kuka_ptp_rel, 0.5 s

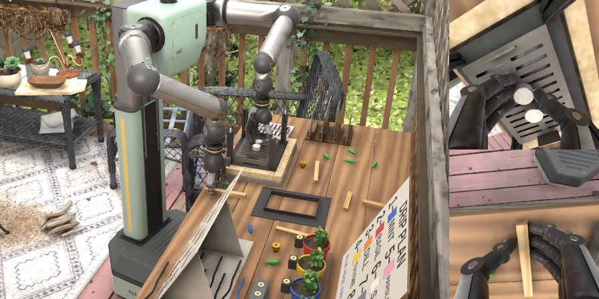R joints 92 52 -122 112 -61 -10 43, 435 -289 20, -1 0 -100, -24 97 0, 21, tips 0 -20 145, 23 17 147, 0 19 146, -23 17 146. L joints 95 11 -113 101 -68 1 -17, 458 16 84, 0 0 -100, 96 -27 0, 27, tips 0 23 145, 23 -20 147, 0 -22 147, -23 -20 146. Torso joints 767. Base. Camera 1340 -1790 1113, -44 76 -47, 86 51 2

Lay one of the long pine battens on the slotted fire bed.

R: PTP_REL {A1 -0.15, A2 -0.10, A3 -0.03, A4 -0.17, A5 0.14, A6 -0.04, A7 -0.07}
R: GRIP(0.0)
R: SET_thumb({thumb_x 0.0, thumb_y 8.6, thumb_z -3.3})
R: SET_index({index_x 0.0, index_y -5.3, index_z -1.8})
R: SET_middle({middle_x 0.0, middle_y -4.8, middle_z -1.5})
R: SET_ring({ring_x 0.0, ring_y -4.9, ring_z -1.7})
L: PTP_REL {A1 -0.03, A2 -0.07, A3 0.09, A4 -0.18, A5 -0.15, A6 0.13, A7 0.40}
L: GRIP(38.1)
L: SET_thumb({thumb_x 0.0, thumb_y 4.7, thumb_z 0.1})
L: SET_index({index_x 0.0, index_y -6.6, index_z 0.0})
L: SET_middle({middle_x 0.0, middle_y -3.8, middle_z 0.1})
L: SET_ring({ring_x 0.0, ring_y -7.2, ring_z 1.1})
